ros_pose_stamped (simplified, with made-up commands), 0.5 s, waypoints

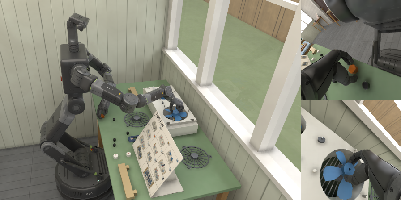R 654 -257 915, 1 -1 -100, 100 0 1, 38, tips 16 18 124, 24 72 125, 7 72 125, -10 42 56, -22 42 51. L 151 -67 819, 0 0 -100, 61 79 0, 44, tips 15 -17 124, 24 -76 125, 6 -76 125, -10 -40 66, -22 -40 59. Base. Camera -34 -1679 2006, 27 80 -54, 96 -28 6
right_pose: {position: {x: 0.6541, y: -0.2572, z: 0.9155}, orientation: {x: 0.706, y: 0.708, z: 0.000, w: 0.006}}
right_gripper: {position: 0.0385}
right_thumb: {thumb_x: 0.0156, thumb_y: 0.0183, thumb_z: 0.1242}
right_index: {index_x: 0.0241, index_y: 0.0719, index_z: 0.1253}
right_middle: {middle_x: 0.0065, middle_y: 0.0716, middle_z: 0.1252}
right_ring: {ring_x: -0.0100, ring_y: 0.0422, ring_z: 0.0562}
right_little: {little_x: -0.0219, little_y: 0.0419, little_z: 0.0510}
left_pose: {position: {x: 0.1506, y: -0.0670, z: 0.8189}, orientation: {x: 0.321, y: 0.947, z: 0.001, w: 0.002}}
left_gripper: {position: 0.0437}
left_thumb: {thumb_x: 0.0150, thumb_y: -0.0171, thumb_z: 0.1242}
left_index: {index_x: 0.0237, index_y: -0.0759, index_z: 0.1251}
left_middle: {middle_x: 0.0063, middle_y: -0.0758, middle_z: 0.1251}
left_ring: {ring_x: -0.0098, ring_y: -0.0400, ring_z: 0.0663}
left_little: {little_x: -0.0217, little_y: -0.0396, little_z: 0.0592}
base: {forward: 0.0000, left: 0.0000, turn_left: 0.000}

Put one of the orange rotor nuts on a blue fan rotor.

right_pose: {position: {x: 0.6537, y: -0.2571, z: 0.8971}, orientation: {x: 0.706, y: 0.708, z: -0.001, w: 0.007}}
right_gripper: {position: 0.0237}
right_thumb: {thumb_x: 0.0170, thumb_y: 0.0408, thumb_z: 0.1189}
right_index: {index_x: 0.0219, index_y: 0.0607, index_z: 0.1232}
right_middle: {middle_x: 0.0063, middle_y: 0.0604, middle_z: 0.1218}
right_ring: {ring_x: -0.0105, ring_y: 0.0417, ring_z: 0.0568}
right_little: {little_x: -0.0214, little_y: 0.0415, little_z: 0.0512}
left_pose: {position: {x: 0.1498, y: -0.0666, z: 0.8191}, orientation: {x: 0.321, y: 0.947, z: 0.001, w: 0.002}}
left_gripper: {position: 0.0283}
left_thumb: {thumb_x: 0.0151, thumb_y: -0.0250, thumb_z: 0.1243}
left_index: {index_x: 0.0237, index_y: -0.0684, index_z: 0.1251}
left_middle: {middle_x: 0.0063, middle_y: -0.0664, middle_z: 0.1251}
left_ring: {ring_x: -0.0106, ring_y: -0.0400, ring_z: 0.0658}
left_little: {little_x: -0.0213, little_y: -0.0395, little_z: 0.0585}
base: {forward: 0.0001, left: 0.0000, turn_left: 0.000}
